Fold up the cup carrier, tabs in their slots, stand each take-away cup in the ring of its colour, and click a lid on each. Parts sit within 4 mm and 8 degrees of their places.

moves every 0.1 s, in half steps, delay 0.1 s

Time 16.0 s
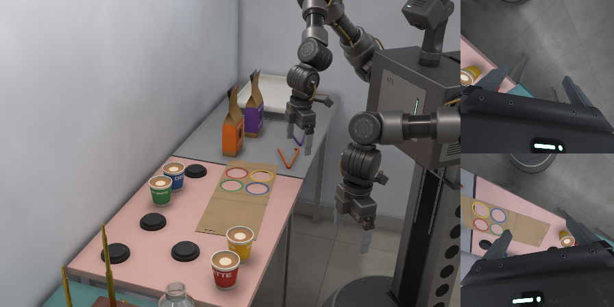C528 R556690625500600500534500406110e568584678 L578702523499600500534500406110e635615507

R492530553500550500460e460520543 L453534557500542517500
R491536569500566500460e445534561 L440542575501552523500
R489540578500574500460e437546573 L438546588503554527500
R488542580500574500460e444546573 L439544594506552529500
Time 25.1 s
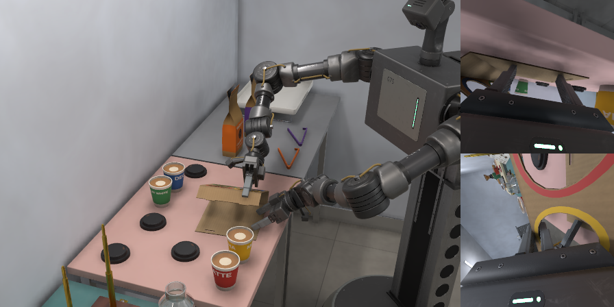C528 R515732614480541411508591540013e538673730 L525759624424562517478500402080e592688551

hold
hold
R497510493512500496500
R496520488525500493500
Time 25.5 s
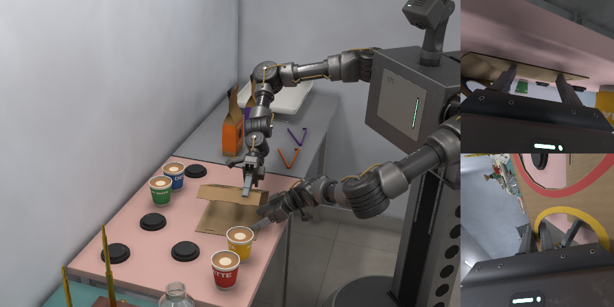C528 R515732613480543412509590542013e538673729 L525759624424563517478500402080e592688551

R495530482537500489500
R494538481548500487500
R495538482554500486500
R496534485556500486500
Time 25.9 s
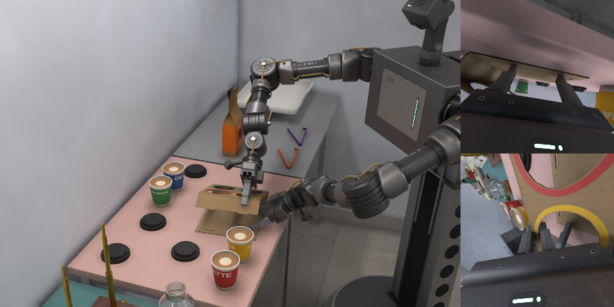C528 R514738610483564425513577563013e535666720 L524759624424563517478500402080e592688551

R496532488556500486500e496438377
R497530490555502487500e506446370
R496530492555502487500 Le499502504
R496530492555502487500
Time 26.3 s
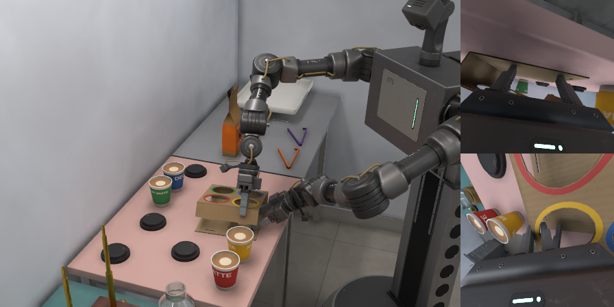C528 R514746608491591459519542589014e535654689 L525759624424562517478500402080e592688551

R496530495555502487500
R496530495554502489504
R496522495545502492500
R498512496532502493500e568540389
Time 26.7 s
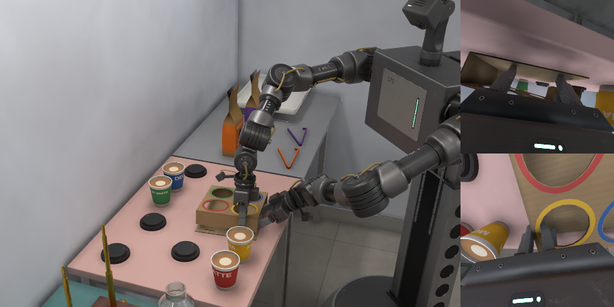C528 R514751607498599489521511597015e542654666 L525759624424562517478500402080e592687552

R498506499518502495500
R499502502
hold
hold
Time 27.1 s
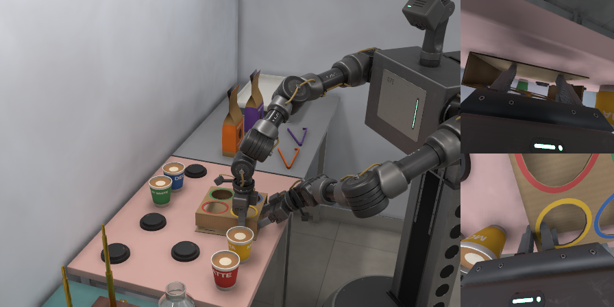C528 R513752606499600498521502598015e551659652 L524759624424562517478500402080e591688551

hold
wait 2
R500510503
R500518503
R499520502
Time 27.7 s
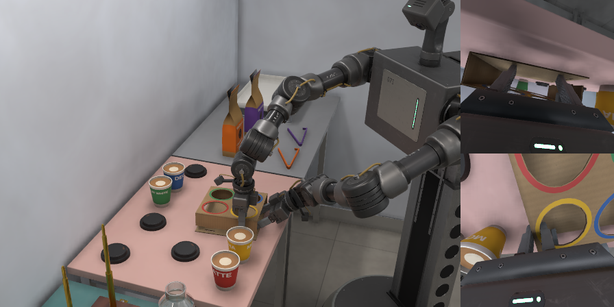C528 R513753606500600498521502598015e551660652 L525759624424562517478500402080e592688551

R498516499
R499510502
hold
R499506504
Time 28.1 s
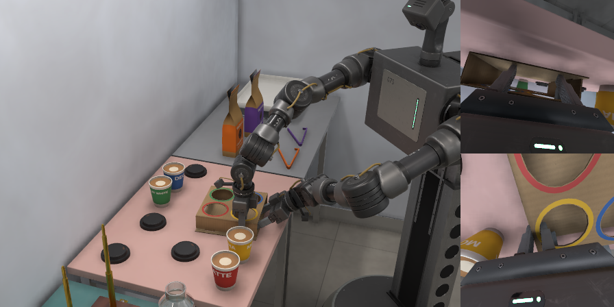C528 R514755607500600500522500598015e552662651 L525759624424562517478500402080e592688551

R499508504
R499510504
R499514502
hold
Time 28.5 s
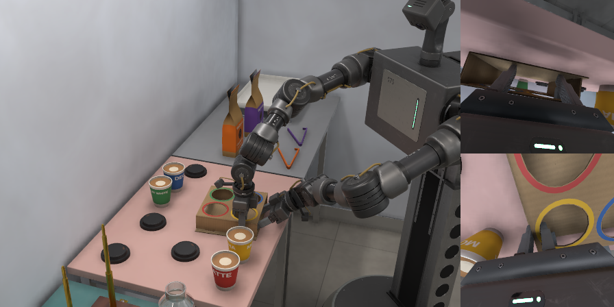C528 R514755607500600499522501598015e551662652 L525759623424562517478500402080e592688551

hold
hold
R496504499500500500500
hold
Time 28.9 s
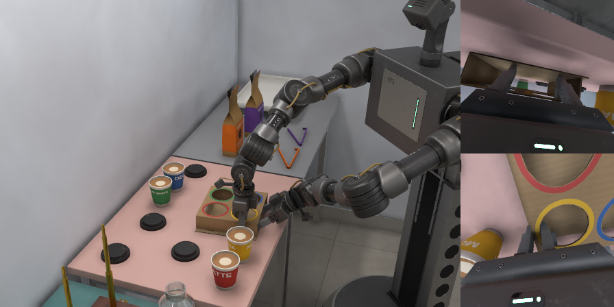C528 R514756607500600499522501598015e552662652 L525759624424562517478500402080e592688551

hold
hold
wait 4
R497502500500500500513
hold
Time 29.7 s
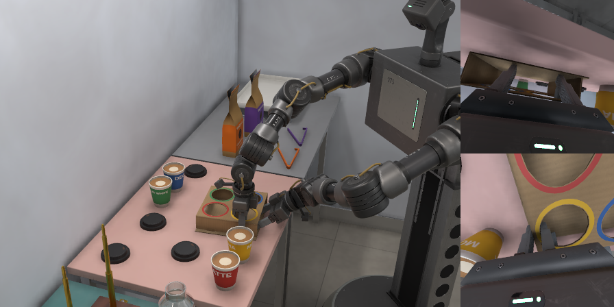C528 R514756607500600498521502598015e551662652 L525759624424562517478500402080e592688551

hold
hold
R497496498 L505520496
R497470500504502498500 L510504497
